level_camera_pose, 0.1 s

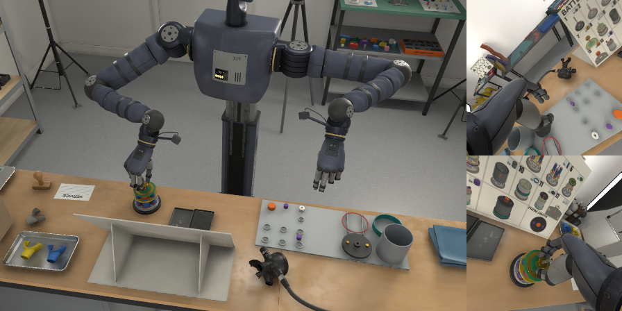R -272 1009 991, 0 100 0, -46 0 -89, 21, tips 14 27 124, 24 63 125, 7 64 126, -10 42 58, -22 40 52. L 290 879 890, 0 100 0, 27 0 96, 31, tips 15 -24 125, 24 -70 126, 6 -70 125, -10 -40 66, -21 -39 59. Base. Camera 1112, 2 66 75, 100 -3 0
R432752498500600500454500411021t500500500i500500500m500500500r500500500l500500500 L572720472500600500527500596031t500500500i500500500m500500500r500500500l500500500 B500500500

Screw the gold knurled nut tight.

R432752498500600501498501400030t500496500i500506500m500506499r500500502l500499503 L572720473500600500527500596030r500499500
